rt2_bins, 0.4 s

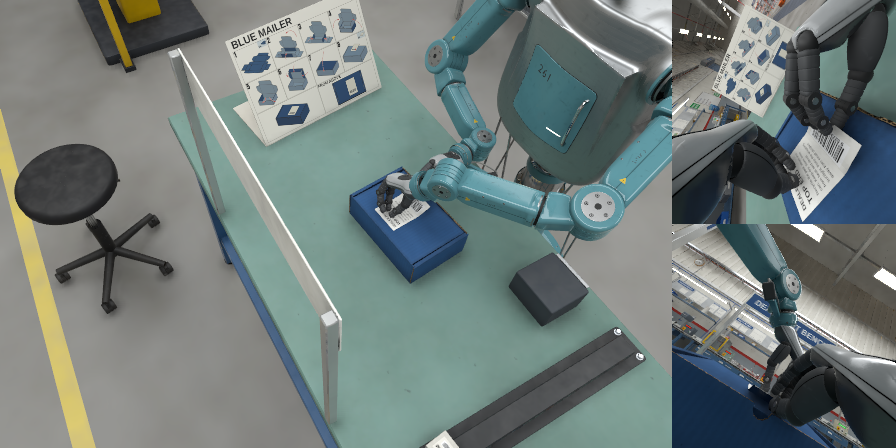R 468 -7 94, 81 21 -55, 57 -4 82, 5, tips 16 36 124, 22 54 124, 4 57 125. L 557 -3 94, 31 3 -95, -11 99 0, 5, tips 15 -37 125, 21 -56 125, 4 -57 125. Base. Camera 1031 591 1135, -27 -49 -83, -88 48 0

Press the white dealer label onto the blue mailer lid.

0 128 128 128 128 128 128 191 127 121 129 127 131 129 128 129 128 128 128 128 128 128 128 238 128 128 128 128 127 128 128 128 128 128 128 128
